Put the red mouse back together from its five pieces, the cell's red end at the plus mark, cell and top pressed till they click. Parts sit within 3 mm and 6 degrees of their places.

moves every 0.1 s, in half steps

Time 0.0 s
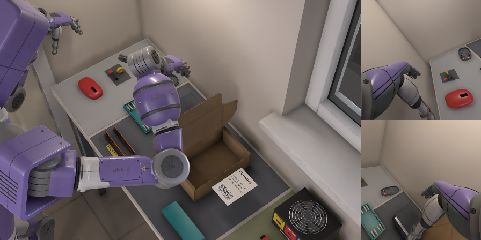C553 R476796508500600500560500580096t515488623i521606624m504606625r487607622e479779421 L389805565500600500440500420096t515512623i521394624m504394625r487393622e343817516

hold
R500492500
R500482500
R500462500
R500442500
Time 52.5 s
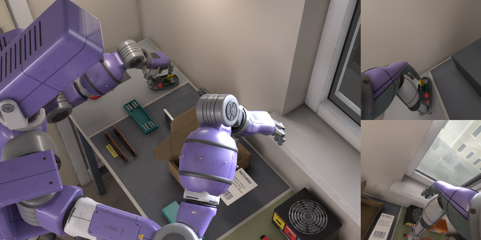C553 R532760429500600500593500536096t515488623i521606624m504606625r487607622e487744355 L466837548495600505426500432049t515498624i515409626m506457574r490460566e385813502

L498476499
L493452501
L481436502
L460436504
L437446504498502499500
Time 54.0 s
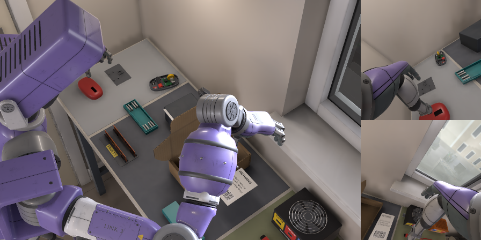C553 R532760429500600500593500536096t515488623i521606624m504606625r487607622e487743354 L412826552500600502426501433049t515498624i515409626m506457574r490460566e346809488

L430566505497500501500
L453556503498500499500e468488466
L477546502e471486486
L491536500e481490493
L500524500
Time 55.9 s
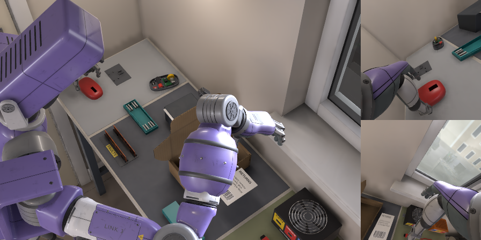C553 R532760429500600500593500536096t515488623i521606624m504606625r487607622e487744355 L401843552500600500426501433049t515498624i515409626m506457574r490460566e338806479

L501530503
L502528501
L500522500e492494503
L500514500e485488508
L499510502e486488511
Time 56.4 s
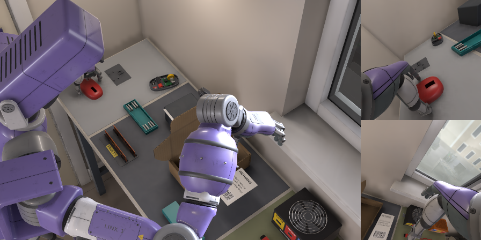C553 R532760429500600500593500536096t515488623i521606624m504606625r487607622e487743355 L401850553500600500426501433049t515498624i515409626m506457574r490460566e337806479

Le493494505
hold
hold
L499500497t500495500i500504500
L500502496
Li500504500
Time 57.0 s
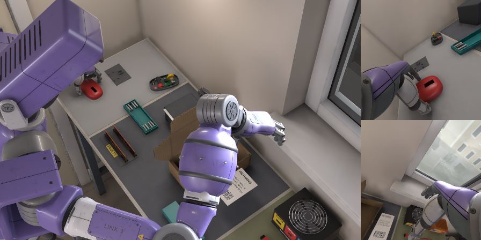C553 R532760429500600500593500536096t515488623i521606624m504606625r487607622e487743354 L401850553500600500426501433044t515494625i515412626m506457574r490460566e336805480

Lt500496500i500504500
Lt500496500i500504500
Lt500496500i500504500
Lt500501500i500504500
L500498500t500496500i500505500
L500490500t500485499i501514499m500500497r500500498
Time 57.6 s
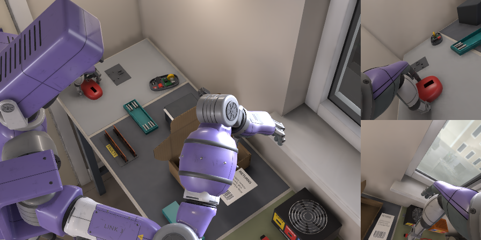C553 R532760429500600500593500536096t515488623i521606624m504606625r487607622e487743354 L401850552500600500426501433038t515491625i515418626m506457574r490460566e336805479

L502476501t501474496i502522496r500500497
L509454500500494500500t501473496i502524496m500500497r500500497
L521438502500488500500t502472495i503527495m500500497r500500497
L545436505500478500500m500500497r500500497
L566446507499468502500i502527495m500500497r500500497
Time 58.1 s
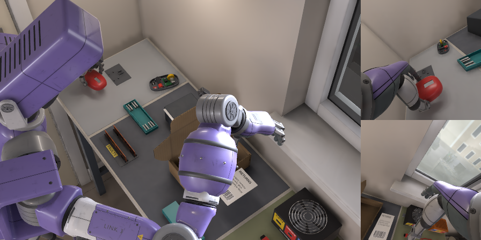C553 R532760429500600500593500536096t515488623i521606624m504606625r487607622e487743355 L406838553501600500432501426035t515488624i516419626m506457569r490460561e339807483

L584468507499458502500m500500497r500499497
L599484508500452500500
L602496507500450500500m500500497r500499498
L604498508500450500500e615520529
L601498509500450500500m500499498r500499498e613508530
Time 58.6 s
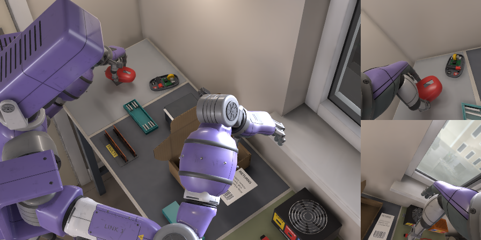C553 R532760429500600500593500536096t515488623i521606624m504606625r487607622e487743355 L431834555500600499468500405035t515488624i514419625m506457565r490458557e368816490

L603500510502450501500e613498533
L602500507502450501500e615486529
L602500507500450500500m500499499r500499499e613476533
L597498509501452498500e608468530
L586498508500456500500e603464518
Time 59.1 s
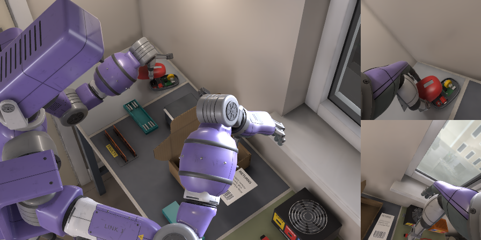C553 R532760429500600500593500536096t515488623i521606624m504606625r487607622e487743355 L460834557500600500518500402036t515488624i514419625m506455563r490457555e398812498

L567498505500466500500
L546500503500478500500
L524500501501490498500
hold
hold
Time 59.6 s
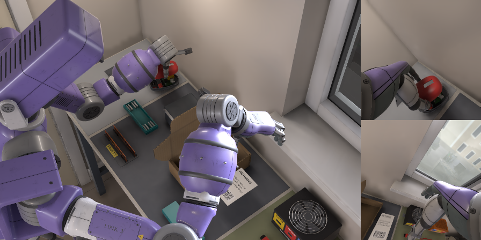C553 R532760429500600500593500536096t515488623i521606624m504606625r487607622e487743355 L468834558500600500531500405036t515488624i514419625m506455563r490457555e412806499

L500502500500500500500
L500502500
hold
hold
L498508499
L498516499500502500500
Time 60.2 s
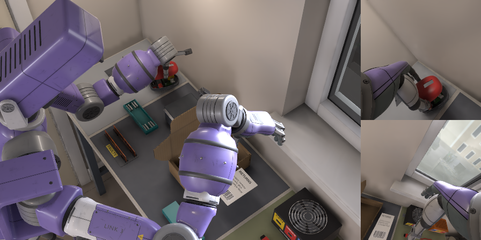C553 R532760429500600500593500536096t515488623i521606624m504606625r487607622e487743354 L468835558500600500531500405036t515488624i514419625m506455563r490457555e412806499

L500530500
L501540498501502498500
L501542498499502497500
L500538500
L500530500e490504502
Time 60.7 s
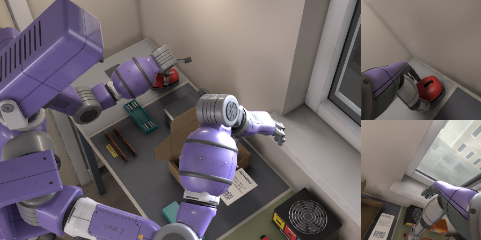C553 R532760429500600500593500536096t515488623i521606624m504606625r487607622e487743354 L468845558501600500530499405036t515488624i514419625m506455563r490457555e410808497

L500524500e489502508
L500516500t500473495e490500511
L500508500e490500511
L500504500
hold
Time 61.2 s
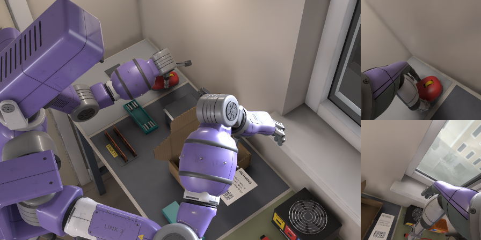C553 R532760429500600500593500536096t515488623i521606624m504606625r487607622e487744355 L468847558501600500530500405036t515488624i514418625m506455563r490457555e408808499

hold
hold
L500504500t503460489i505539489r500500501
L500510500t504453484i507546483
L500516500t504451483i507548482
L498520499
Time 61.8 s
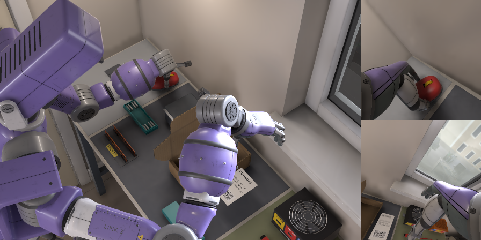C553 R532760429500600500593500536096t515488623i521606624m504606625r487607622e487744355 L469848558502600500530500405035t514487624i514418625m506455563r490457556e408808499

L497524501i508549482
L497528501
L499528502
L497526501
L496526503
hold
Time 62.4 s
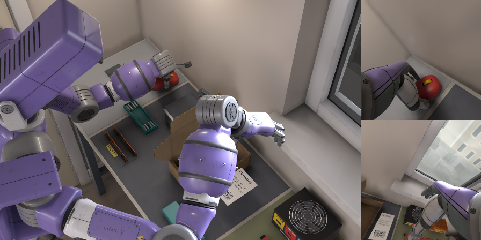C553 R532760428500600500593500536096t515488623i521606624m504606625r487607622e487744355 L469849558502600500530500405035t514486624i514417624m506455563r490457556e408808499

L496526503
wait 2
L497514501t502474495i503527496
L497504501t501500500i500501500e491500509
L497504501t500501500i500499500e491498509
L497502501t500501500i500498500
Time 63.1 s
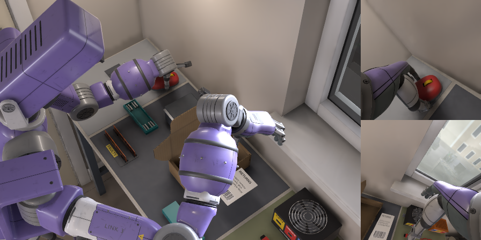C553 R532760429500600500593500536096t515488623i521606624m504606625r487607622e487744355 L468849558501600500530499405039t515490624i514415624m506455563r490457556e407808500

L498492499t499500500i500498500
L498478499t499501500i500498500
L500454500t500509500i500492501m500501504r500502504
L498434499t501508500i501494501m500500506r500501505
L490426493t501505500i501498501m500500506r500501505
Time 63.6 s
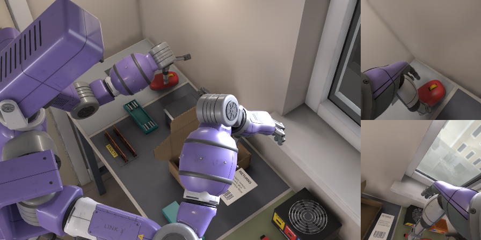C553 R532760429500600500593500536096t515488623i521606624m504606625r487607622e487743355 L468840557501600500530500405049t514496624i515407625m506456567r490458560e408807501

L483432485t501500500i500503500m500500506r500501505
L476448477i500503500m500501505r500501504
L473470473m500501504r500501503
L472486472
L476498477t500499500
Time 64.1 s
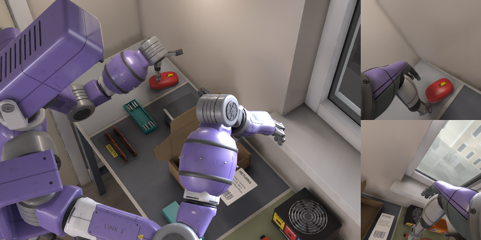C553 R532760429500600500593500536096t515488623i521606624m504606625r487607622e487743355 L461828551502600500530500405048t515497624i515411625m506457574r490460565e404809500

L482502482r500500501
L489502490
L496500496
hold
hold
L500502500
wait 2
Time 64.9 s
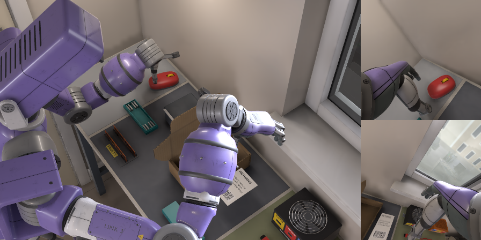C553 R532760429500600500593500536096t515488623i521606624m504606625r487607622e487743355 L459828549501600500530499405047t515496624i515411625m506457574r490460566e402810499

hold
L500502500
hold
hold
hold
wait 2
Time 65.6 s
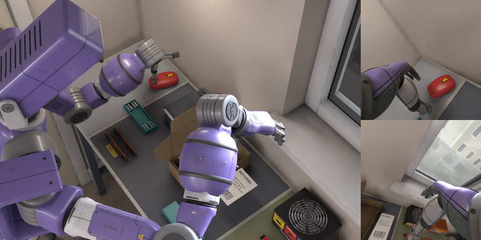C553 R532760429500600500593500536096t515488623i521606624m504606625r487607622e487743355 L459829549501600500530499405047t515496624i515411625m506457574r490460566e402810498

hold
hold
hold
hold
hold
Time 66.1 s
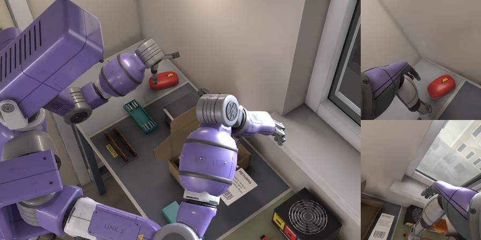C553 R532760429500600500593500536096t515488623i521606624m504606625r487607622e487743355 L459829549501600500530499405047t515496624i515411625m506457574r490460566e402810498

done
